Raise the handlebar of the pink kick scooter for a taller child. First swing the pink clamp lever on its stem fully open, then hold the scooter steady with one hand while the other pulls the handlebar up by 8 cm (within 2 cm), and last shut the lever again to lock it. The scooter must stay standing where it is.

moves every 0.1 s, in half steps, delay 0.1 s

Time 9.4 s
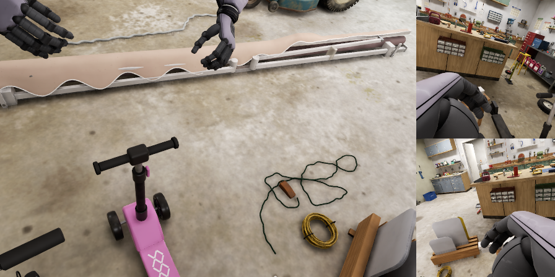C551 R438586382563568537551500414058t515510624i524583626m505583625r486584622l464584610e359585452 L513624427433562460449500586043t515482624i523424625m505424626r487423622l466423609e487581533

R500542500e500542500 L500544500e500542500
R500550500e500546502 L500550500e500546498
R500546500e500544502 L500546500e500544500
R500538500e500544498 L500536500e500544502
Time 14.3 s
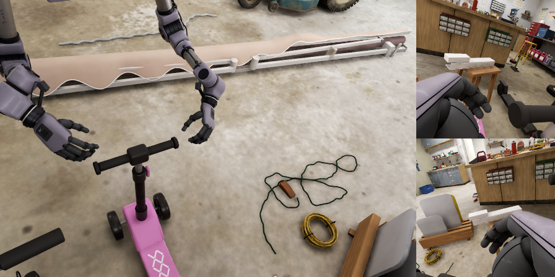C551 R438677382563568537551500414058t515510624i524583626m505583625r486584622l464584610e359673453 L513715427432562460449500586043t515482624i523424625m505424626r487423622l466423609e487670532

R500540500e500544500 L500542500e500544500
R500542500e500544500 L500542500e500544500
R500544500e500544500 L500544500e500544500
R500544500e498542500 L500544500e500542500
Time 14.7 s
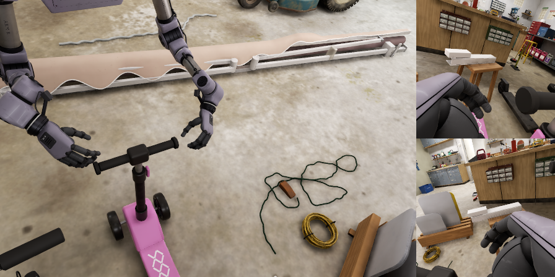C551 R438686382563568537551500414058t515510624i524583626m505583625r486584622l464584610e359682453 L513724427433562460449500586043t515482624i523424625m505424626r487423622l466423609e487679532

R500540500e500542500 L500540500e500542502
R500534500e500542498 L500534500e502542504
R500526500e500540496 L500526500e502538504
R500520500e500528496 L500520500e502528502
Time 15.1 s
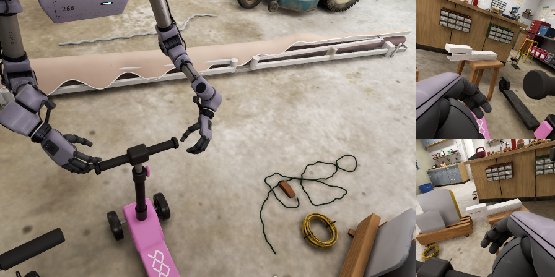C551 R438694382563568537551500414058t515510624i524583626m505583625r486584622l464584610e359691452 L513732427432562460449500586043t515482624i523424625m505424626r487423622l466423609e487688533

R500512500e500514498 L500512500e500514500
hold
hold
hold
R506512502 L481510485498500502500
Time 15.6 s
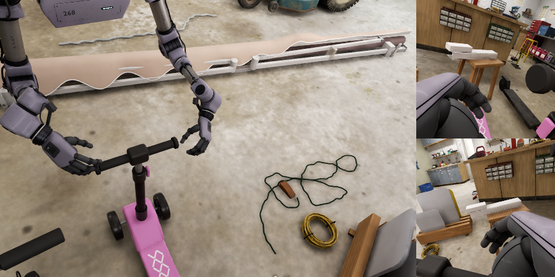C551 R438696382563568537551500414058t515510624i524583626m505583625r486584622l464584610e359695452 L513734427433562460449500586043t515482624i523424625m505424626r487423622l466423609e487691533

R514524503500502498500 L462518468498502506500
R520534505502502496500 L443526450496502508500
R524538506502502496500 L435530444496502508500
R524540507502502496500 L429534443496502508500
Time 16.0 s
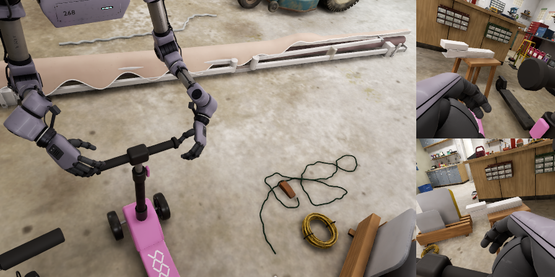C551 R440700382564567537551500414058t515510624i524583626m505583625r486584622l464584610e363695455 L507737421430559459449500586043t515482624i523424625m505424626r487423622l466423609e481694527

R523542509502502496500 L427536445495502510500
R521542511502502496500 L429536449496502508500
R521538511 L433536456496502508500
R517534509502502498500 L442532464496502508500
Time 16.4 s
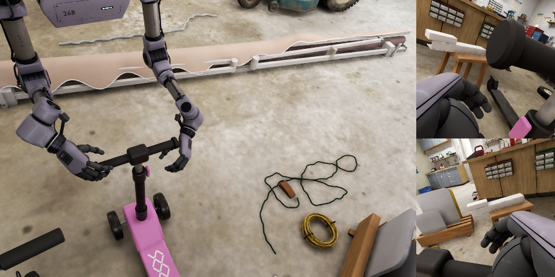C551 R445708384566565538550500413058t515510624i524583626m505583625r486584622l464584610e368696460 L492744410426553458451500587043t515482624i523424625m505424626r487423622l466423609e471695515

R516526507500502498500 L454526473
R512522507500502498500 L463522480498502504500
R508516504500502498500 L473516484
R506512502 L481512489498500502500
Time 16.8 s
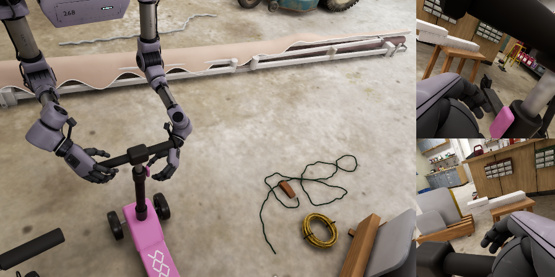C551 R448714386568564537549500413058t515510624i524583626m505583625r486584622l464584610e372696463 L481749404423548458452500588043t515482624i523424625m505424626r487423622l466423609e466695508

R504508502 L486510493
R502504502 L492506496500500502500
hold
hold
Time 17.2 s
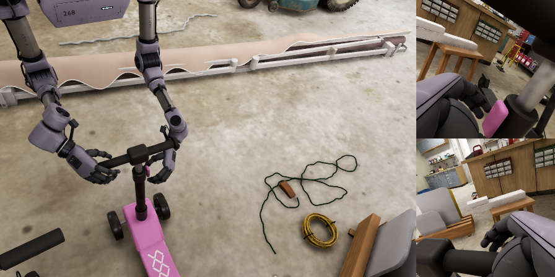C551 R449716386568563537548500412058t515510624i524583626m505583625r486584622l464584610e372696464 L478751402423547458452500588043t515482624i523424625m505424626r487423622l466423609e465695506

hold
Rt500504500i500497500m500497500r500497500l501497500 Lt500496500i500502501m500504500r500504500l501503500
Rt500505500i500495500m500495500r500495500l501496500 Lt500494500i500504501m500506500r500505500l501505500
Rt500505500m500495500l501496500 Lr500505500l501505500
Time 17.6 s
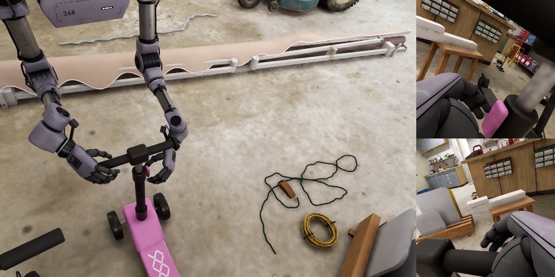C551 R449716386568563537548500412054t515512624i524581626m505582625r486582622l465582610e372696464 L478751402422547458452500588040t515480625i523425626m505426626r487425622l466424609e465695506

Rt500504500i500495500m500495500r500495500l501496500 Lt500495500i499506500m500506500r500505500l501505500
Rt500504500i500495500m500495500r500495500l501496500 Lt500496500i499507500m500506500r500505500l501505500
Rt500504500i500495500m500495500r500495500l501496500 Lt500496500i499507500m500506500r500505500l501505500
Rt500504500i499494500m500495500r500495500l501496500 Lt500496500i499507500m500506500r500505500l501505500
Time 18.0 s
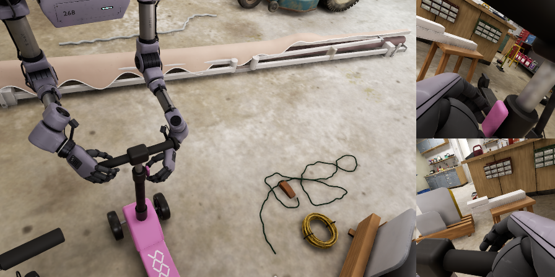C551 R449716386568563537548500412043t515517624i523575626m505575625r487576622l466577610e372696464 L478751402422547458452500588027t515474625i522433626m505434626r487432622l467431609e465695506

Rt500504500i499494500m500495500r500495500l501496500 Lt500495500i499507500m500506500r500505500l501505500
Rt500504500i499494500m500495500r500495500l501496500 Lt500500499m500501500r500505500l501505500
Rt500504500i499494500m500495500r500495500l501496500 Lt501483495i499509497m500505498r501507500l501507500
Rt500504500i499494500m500495500r500495500l501496500 Lt504466486i499517493m500508495
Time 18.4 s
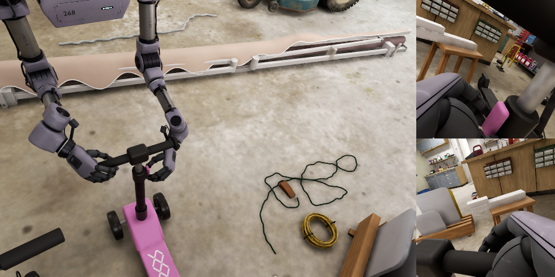C551 R449716386568563537548500412031t515522624i522568626m505569625r487570622l467572610e372696464 L478751402422547458452500588022t515474625i522438626m505437626r488438622l469437609e465695506

Rt500504500i499494500m500495500r500495500l501495500 Lt506455477i498523489m500512494
Rt499500500i500498500m500495500r500495500l501495500 Lt506457478r500502500
Ri500499499m500495500r500495500l501495500 Lt506457478i498525488m500514494r500502500l500502500
Rm500495500r500495500l501494500
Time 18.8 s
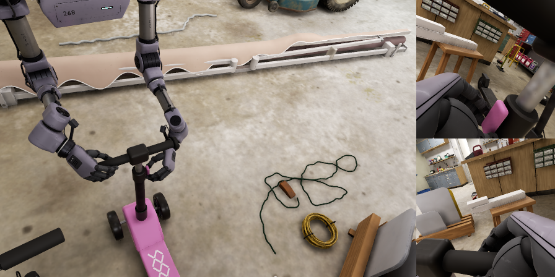C551 R449716386568563537548500412025t515524625i522565626m505563625r488564622l468566610e372696464 L478751402422547458452500588018t515470624i522437626m505437625r488443622l470442609e465695506

Rm500495500r500495500l501494500
Rm500495500r500494500l501494500
Rm500495500r500494500l501494500
Rt501511498i500494499m500498499r500498500l500498500
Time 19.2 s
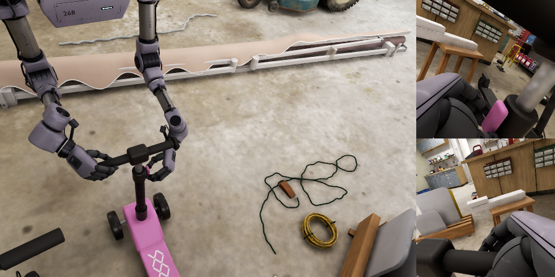C551 R449716386568563537548500412023t515523625i522566626m505558626r488557622l470559610e373696464 L478751402423547458452500588018t515470624i522438626m505437625r488444622l470443609e465695506

Rt503528491i499486495m500494496
Rt505541482i498478491m500490494
Rt504534486i498480492m500491495
Ri498479492m500491495 L504500502
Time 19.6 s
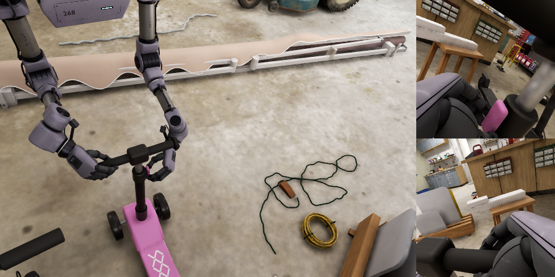C551 R449716387568563537548500412017t514529623i522566625m505557625r488556622l470557610e373696464 L478751402423547458452500588018t515469624i522437626m505437626r488444622l470443609e465695506

Rt505535484i498476491m500490495 L508500504
Rt506539481i498474490m500488494 L515498509
L523498513
Rt506541479i498471488m500486493r500497500l501497500 L531494516
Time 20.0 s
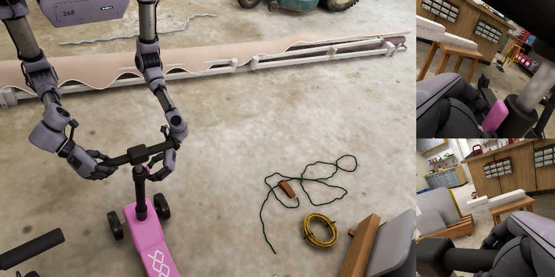C551 R449716387568563537548500412017t514530623i522566625m505557625r488556622l470557610e373696465 L479751402422547458452500588018t515469624i522437626m505436626r488444622l470443609e465695506

Rt506541480 L529488516
L525482514
Rt506542479i498471488m500486493r500494497 L523476513
Rr500496498l500498499 L519472511
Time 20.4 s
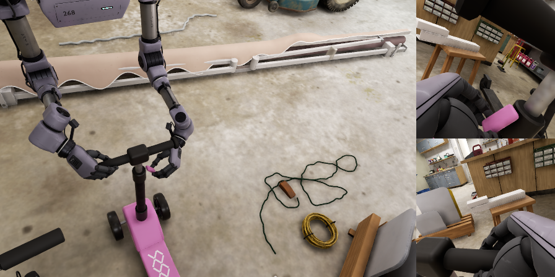C551 R449716386568563537548500412016t514530624i522565625m505556625r489553622l470555610e373696465 L484749405423547458452500588018t515469624i522437626m505437625r488444622l470443609e468695509

L515470509
L510472505
L506474502
L504480500t507460479i498528488m500516494
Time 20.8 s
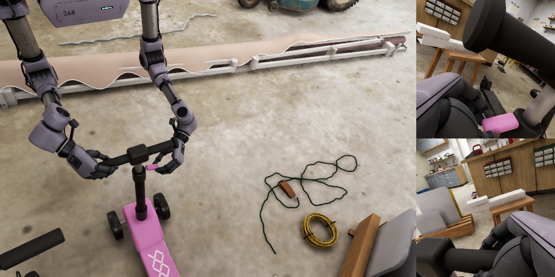C551 R449716387568563537548500412016t514529624i522565626m505556625r489550620l471553609e373696464 L486744407423548458452500588017t514468623i522436626m505436625r488444622l470443609e469695512

hold
Rt507543478r500501500l499500500
hold
hold
Lt504479493i499515495m500509497
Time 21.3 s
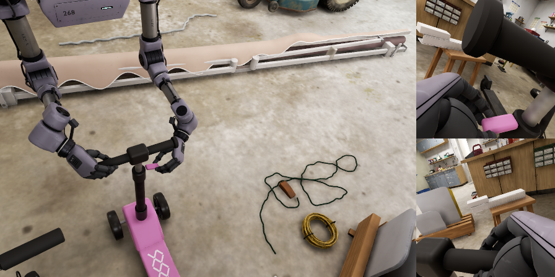C551 R449716387568563537548500412016t514529624i522565625m505555625r489551620l471553609e373696464 L486743407423548458452499588017t513468623i522436626m505436626r488444622l470443609e468695513

Rm500487494r500497499l500499500 L506488494498500498500t500500501i500501500m500501500
Lt500501500i500499500m500499500r500499500l500499500
L504494496
L504502500t501499499i500498500m500499500r500498500l500498500
L502506502i500498500m500499500r500498500l500498500
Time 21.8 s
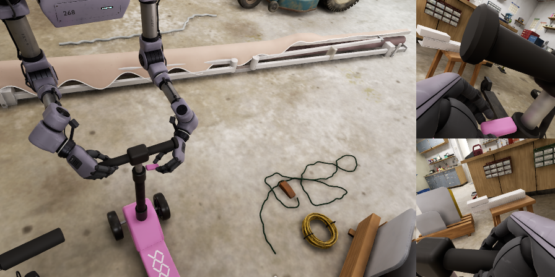C551 R449716386568563537548500412016t514529624i522565626m505556626r489549620l471553609e373696464 L487742407423548458452500588022t513471624i522435626m505434627r488444622l470443609e468695513

L500518504t501503499i500495499m500495499r500494500l499495500
L498534502t501507500i501494500m500492499r499490500l498493500
L492554501t501510501i501493500m500491499r499485500l498488500
L486568497500500498500t501510501i501492500m500491500r499489500l497484500
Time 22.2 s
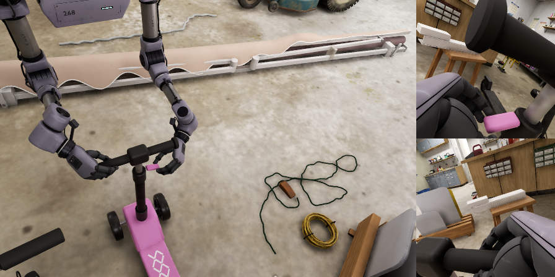C551 R449716386568563537548500412016t514529624i522565626m505556626r489549620l471553609e373696464 L487745407423548458452500588029t514474623i523430626m505429626r488437622l469438609e469695512

L475570490t501510500i501491499m500491499r499488500l497484500
L465570482502500498500t500509500i501492499m500493499r499489500l498488500
Rt508542478i498471487l499499500 L455562475t500506500m500496500
L452550471
